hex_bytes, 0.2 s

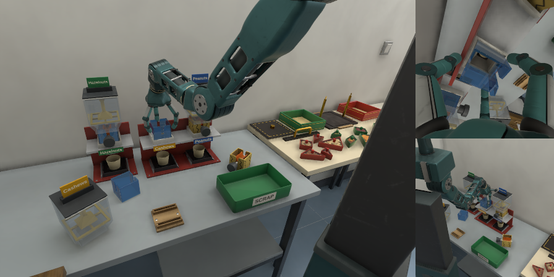R -177 409 831, 1 100 2, 40 1 -92, 95, tips 0 -57 152, 48 28 152, -48 28 152. Base. Camera 611, 2 49 87, 100 -4 0

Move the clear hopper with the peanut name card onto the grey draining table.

8027FD74E8008008005478007F38038228098007E4804800800800800
